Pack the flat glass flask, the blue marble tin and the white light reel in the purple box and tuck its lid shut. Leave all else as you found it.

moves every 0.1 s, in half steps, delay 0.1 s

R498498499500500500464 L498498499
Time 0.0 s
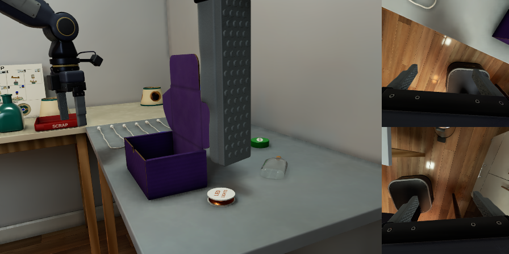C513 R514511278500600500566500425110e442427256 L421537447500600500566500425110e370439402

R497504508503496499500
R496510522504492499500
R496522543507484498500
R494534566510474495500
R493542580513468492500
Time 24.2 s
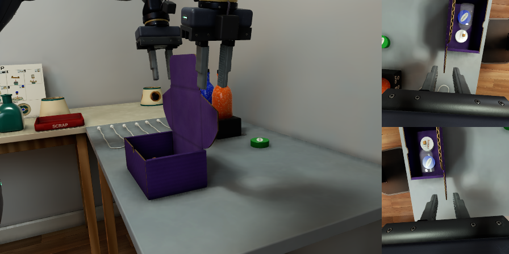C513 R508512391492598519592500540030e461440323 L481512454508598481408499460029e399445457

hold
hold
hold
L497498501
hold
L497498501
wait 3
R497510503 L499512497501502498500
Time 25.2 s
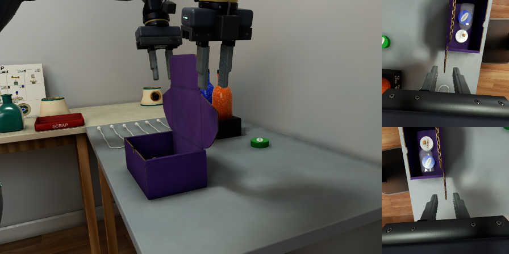C513 R508512391492598519592500540030e461440323 L481512454508598481408500460029e399445457

R494526506 L500528494
R492548510 L501550490
R492560512 L502562488
R494552511 L501552490
R496532505500502500470 L501532492500500500470
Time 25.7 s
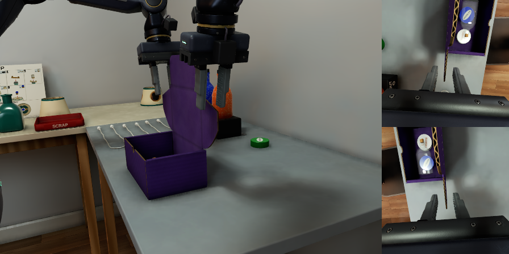C513 R507523393492598519592500540030e463442324 L482523452508598481408500461029e401446458

R495518502 L499516496
R497510501 L499508497
hold
hold
hold
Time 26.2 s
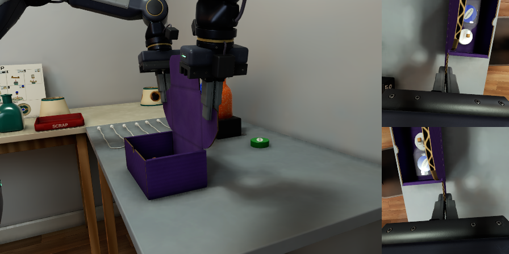C513 R507527394492598519592500539002e465444325 L482527451508598481408500461002e402448458

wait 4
L497498497
hold
hold
hold
R494498500502508501500 L497498497500492500500
R490498499503518499500 L493498495500482500500
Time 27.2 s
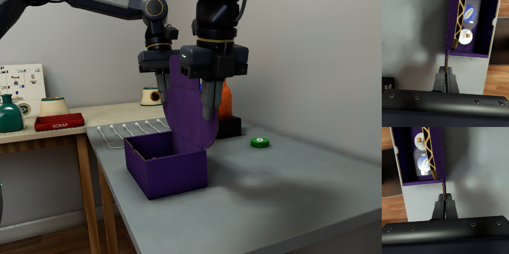C513 R507527394492598519592500539002e465444325 L482527451508598481408500461002e402448458

R486496497503528499500 L489496494500472500500
R484496498503534499500 L488496492500466500500
R485498499502536501500 L488498492500464500500
R485498501502538501500 L489500490500462500500
R485498501501538498500 L491500490500462500500
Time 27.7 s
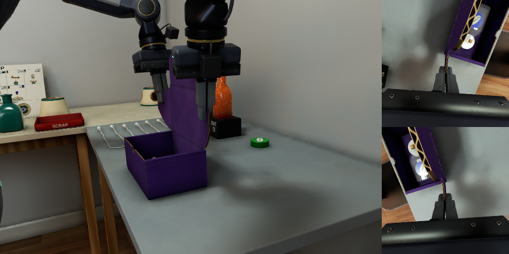C513 R505526393498598521599499515002e460440324 L480526450513598484421501439002e398443456

R483498500501538498500 L491498488500462500500
R482498502503538499500 L489498488500460500500
R484498503502538501500 L490498486500462500500
R485498505500538500500 L492498487500462500500
R485498505501538498500 L494500487500462500500
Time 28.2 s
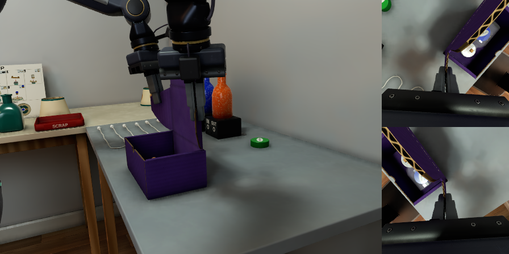C513 R501527393505598521598499481002e455435324 L478526447519598489446502416002e394438451

R485500505501538498500 L494500487500462500500
R485498505503538499500 L492498487500464500500
R487498506503536499500 L495498485500464500500
R487498508501536498500 L496498486498462499500
R488500509501538498500 L496500486498462499500
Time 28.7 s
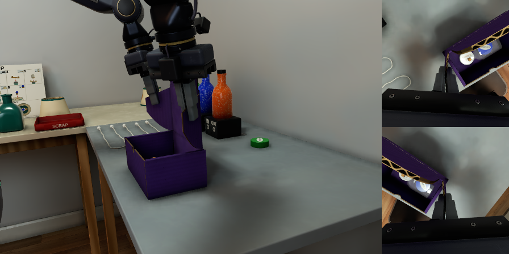C513 R498527394513597519586499448002e450432327 L477526444523597497478502402002e393435445

R488500509503536499500 L496498486500464500500
R488500509503536499500 L498498487500464500500
R490498509501538498500e494498517 L499498485498464499500
R490500509500536500500e494500517 L500500487498464499500
R490500509503536499500 L501500485498464499500
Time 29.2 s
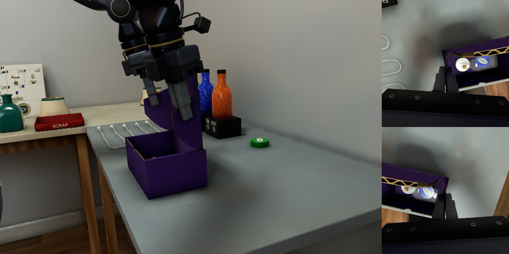C513 R495527396519597514563499422002e446431331 L476527441524597504512501401002e393432438

R490500509503536499500 L500500487498464499500
R490500509504534495500 L498500487499466496500
R487506502508522484500 L491506488505478485500
R482510496512510470500 L482510490512490472500
R478514490514502465500 L478514490514496467500
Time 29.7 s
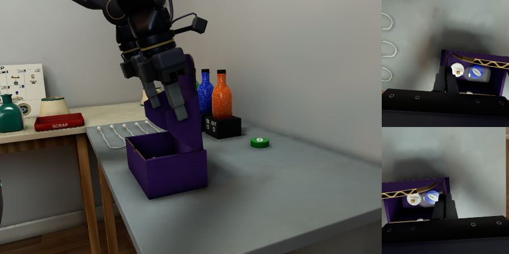C513 R493528399527596511537500407002e442429336 L477528438527596512541500409002e394430431

R480516491514502465500 L479516493514498467500
R484516492513502469500 L483518494513500469500
R485516495512500470500 L485516495514500473500
R487514493511500474500 L486516493511500476500
R487512493507502479500 L487512493509500480500
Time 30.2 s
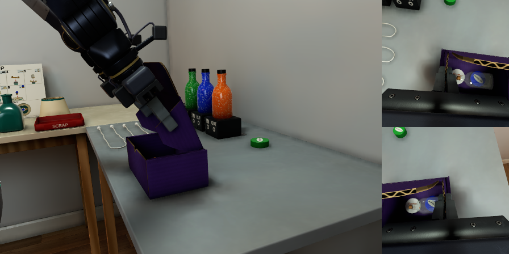C513 R489532397554581522537501407002e427425342 L472532436553581523542499409002e389426413

R491506497505502485520 L491506495507498486500e520534378
R494506498506500489500 L494504498506498489500e517532409
R498504499505500493500 L499502497505500493500
L500502500501500496500
hold
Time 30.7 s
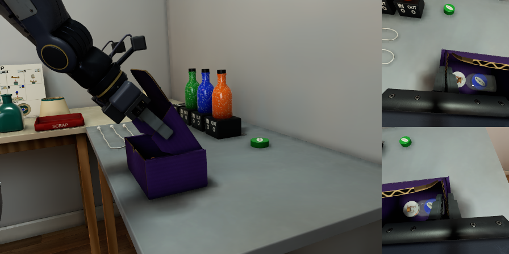C513 R487534396564572527537502407017e423425349 L470534435563572528541499409002e392433386

R498498499
hold
hold
hold
R487486495e477494492
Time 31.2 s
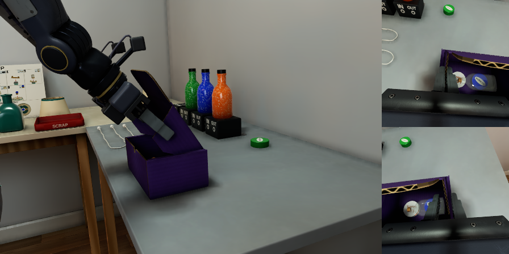C513 R487534396564572527537502407022e423425349 L470534435564572528541499409002e393433386

R476474489501500503506
R467462484505502510500
R469460481512504521500e489482409
R479472486518502532500e533490393
R495488490521502537500e558502402
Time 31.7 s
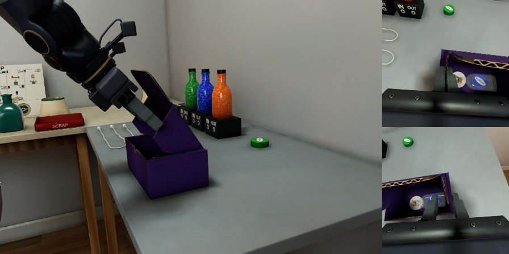C513 R481527393559575529535508407028e417422338 L470534435564572528542499409002e393433386

R503494492519504536500e556512418
R500494494518504534500
R498492495518502532500
R500492494520502534500
R500494494521504537500
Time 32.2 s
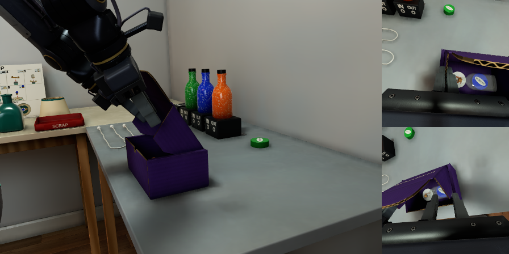C513 R481525391535584542525535410028e429424317 L470534435563572528542499409002e393433386

R500492494521504537500
R500490494523504542500
R500486494526504547500
R500484494531504551500
R501482496531504551500
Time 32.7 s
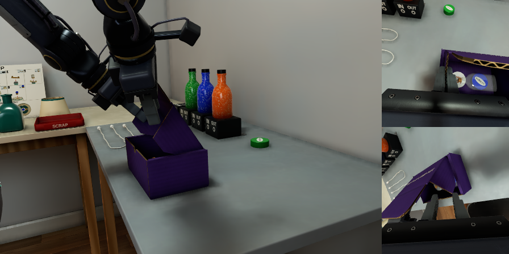C513 R482523389506581558505558419028e437428308 L470534435563572528542499409002e393433386

R502480501531504551500
R499480502530506553500e556532486 L498498499
R499480502530506553500
R502478501530506553500
R501478503529504550500
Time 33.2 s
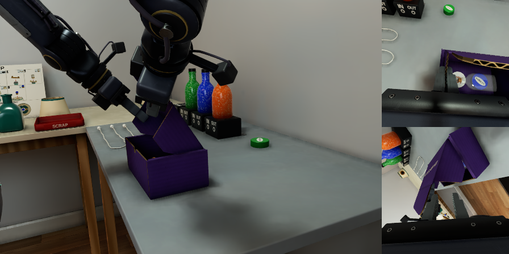C513 R483518389475556579469572438028e450435304 L470534435563572528542499409002e393433386

R501478503530504553500
R503476503530504553500
R504476501530506553500
R501478509526504547500
R489484530520504534500
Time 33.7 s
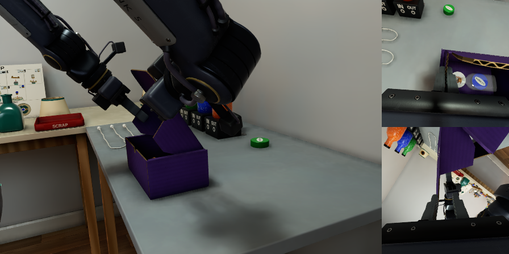C513 R484512389461517590433562459028e463447301 L470534435563572528542499409002e393433386

R482488547514502522500
R478494550
R482498538501500503472
R488498523
R492498512 L497498501500500500520
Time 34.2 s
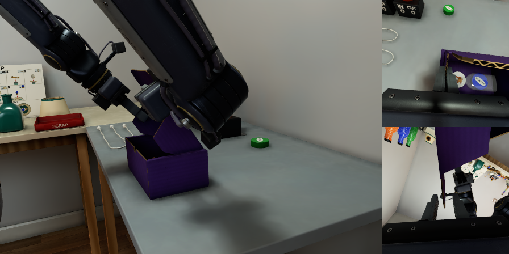C513 R481510399460500592422553466028e469453304 L470534435563572528542499409002e393433386

hold
hold
hold
hold
hold
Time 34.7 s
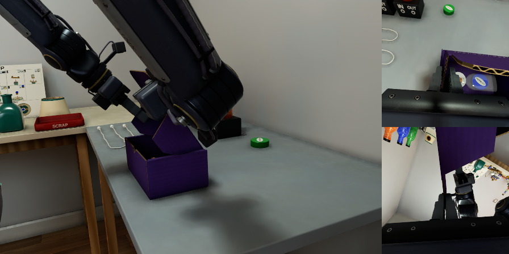C513 R481509400461500592422553467002e469453304 L470534435563572528541499409020e393433386

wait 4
L497500501
hold
hold
hold
L489488496
L475472491
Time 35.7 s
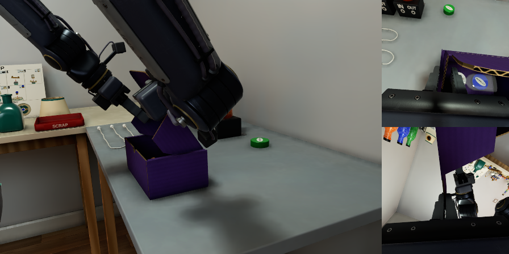C513 R480509400461499592422553467002e469453304 L470534435563572528542499409022e393433386

L457450485
L441438488500502500500
L440452521504512506500
L445472561509524512540
L458486576512530515540e433480678
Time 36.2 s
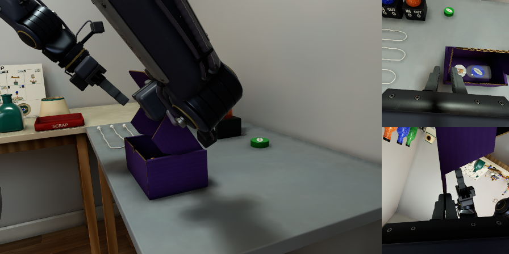C513 R480509400461499592422553467002e469453304 L458522436563573526536502407022e373423397

R497500501 L469488565512528515540e435502666
R494502500503500492500 L483482543512528513540
R491504497506500483500 L491480520512530515500
R487508495509500474500 L501482504512532515500
R485512495511500468500 L503482499512532515500
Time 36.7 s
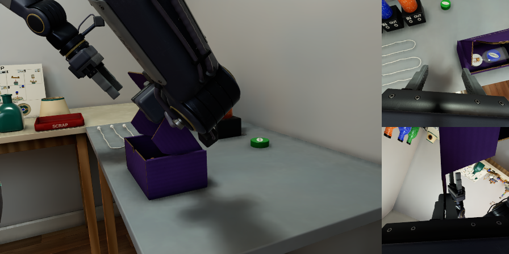C513 R479510400461500592426560469002e469453303 L452518448558579517508515401067e357422434

R485514495512500466500 L503482499512532515500
R485514495515500463500 L503482499514532515500
R487514495515500463500 L502484501514532515500
R487514495513500462500 L503484499512532515500
R487514495513500464500 L500482500512532515500
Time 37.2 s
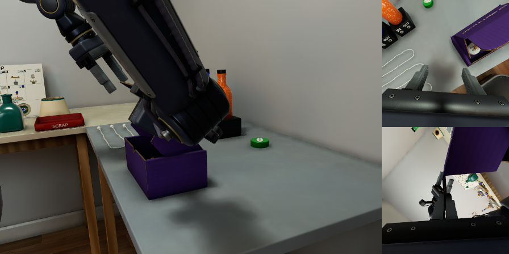C513 R476514398461500592449583479002e470455301 L453514448551586510477525406067e356424438

R489516496514500465500 L500482500512532515500
R491516497515500463500 L501482503512532515500
R491516497515500463500 L503484499512532515500
R491516497515500463500 L507486487512532515500
R492516497515500463500 L513492469512530515500
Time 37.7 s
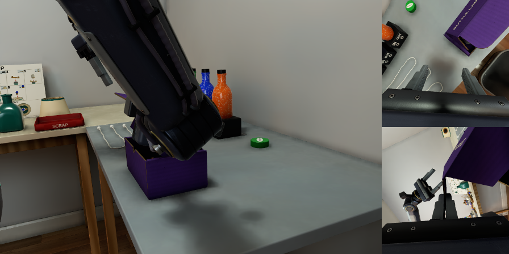C513 R474518397461500592478597491002e471459298 L454510448541591506448529420067e358424439

R492518497513500462500 L523498440512530515500
R494518498513500464500 L531504418512530513500
R496516499514500465500 L536508404512530513500
R496516499514500465500 L537510401512530515500
R496518499515500463500 L537510401512530515500
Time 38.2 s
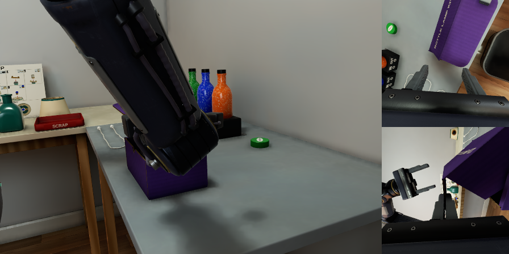C513 R473523397461500592511599505002e474464296 L462510429530595507424528442067e371424435

R498518499514500465500 L538512405511528512500
R500516500514500465500 L536534422509524510500
R500516500515500463500 L533560448506518508500
R502516501514500465500 L524566479
R502514501513500464500 L515560499500502500497e539516484
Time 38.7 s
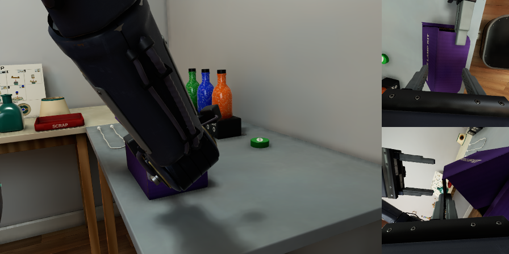C513 R473528397461500592541589518002e476470293 L472520409521597509411523461067e390428425

R502512501511500468500 L509548505
R500510500509500475518 L505536504
R497504501505500485500 L503518503
L499506502
hold
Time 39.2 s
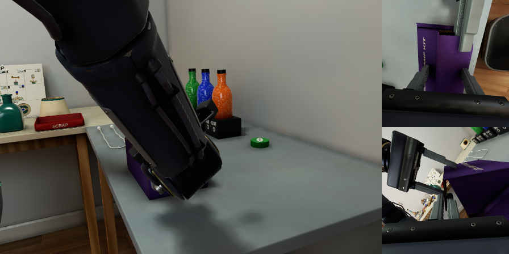C513 R473530397461500592559577525014e477474292 L474530410521597509411523461064e398431423

hold
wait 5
R497498501
hold
hold
R503498486
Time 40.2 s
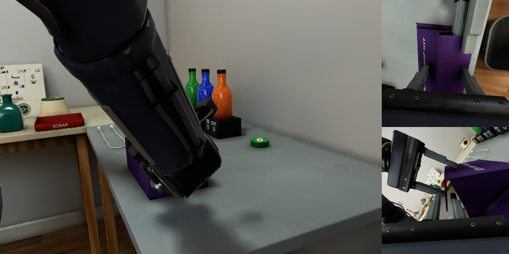C513 R473530397461500592559577525020e477474292 L474530410521597509411523461064e398431423

R514500467
R532502445497500497500 L497500501
R550506437494496494500
R567516473488490485500
R578526519483486477500
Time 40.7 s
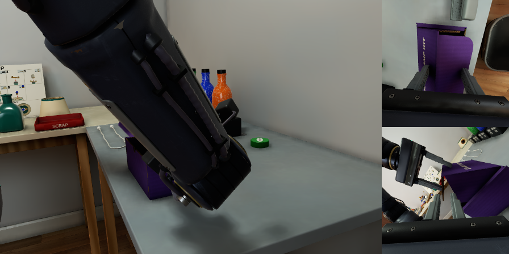C513 R482531386459504591561576524020e474471289 L474530410522597509411523461064e398431423

R583530546478484473500
R585530547478484473500
R583528546478484473500
R585530547478486471480
R583532553478486471500
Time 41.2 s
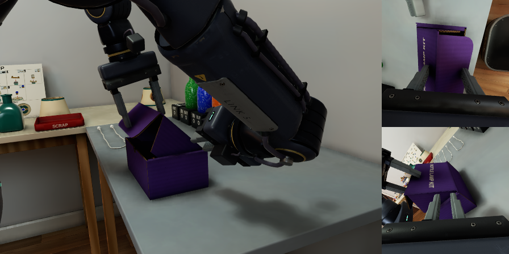C513 R504539396450532581574564521020e482475306 L474530410521597509411523461064e398431423

R570532561480486474500
R527532580485490482500
R484530594491496490500
R457524591
R449518578
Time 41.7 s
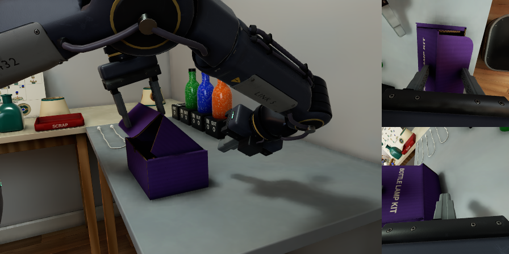C513 R513548415450550571582554520000e487483329 L474530410521597509411523461064e398431423

R447512543
R449504507 L499502502
R455500489 L505506504
R465498486 L510512508499500502500
R479498493 L514516509498500506500
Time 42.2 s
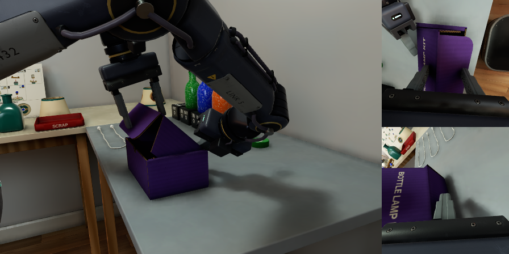C513 R500550422451550571582554519000e486479330 L475531410521597509411523461064e398431423

L516516510497502509500
R494498500500498500500 L516516508495502513500
L516516508493500514500
L509516505499500504500
L500516500504500489500
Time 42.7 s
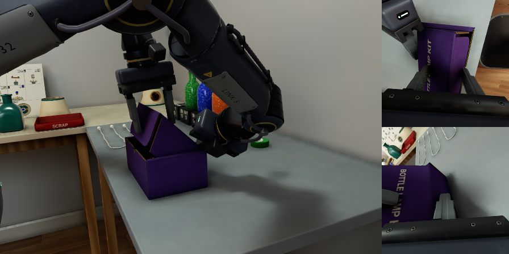C513 R499550421451550571582553519000e486478329 L479535412511599504409511461064e406436425

L492518497509500482497
L489520496509500482509
L487520495505500485500
L485518495503500492500
L487512495
